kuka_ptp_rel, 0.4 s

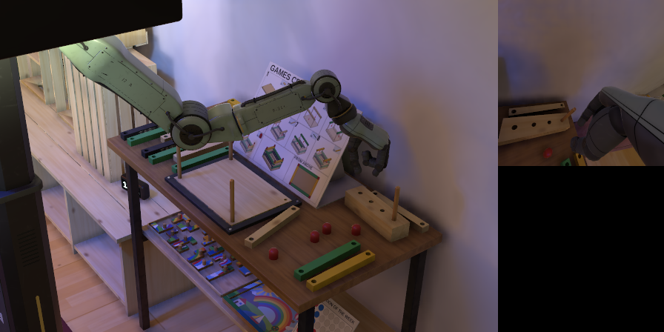R joints 31 38 74 -11 -77 17, 699 -388 205, -2 1 -100, 66 -75 -2, 13, tips 19 33 148, 21 79 150, 8 52 90, -13 48 80. Torso joints 745. Base. Camera -605 -1615 1289, 51 68 -52, 80 -60 0

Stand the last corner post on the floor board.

PTP_REL {A1 1.33, A2 9.37, A3 -20.89, A4 1.18, A5 11.81, A6 -0.99}
GRIP(12.8)
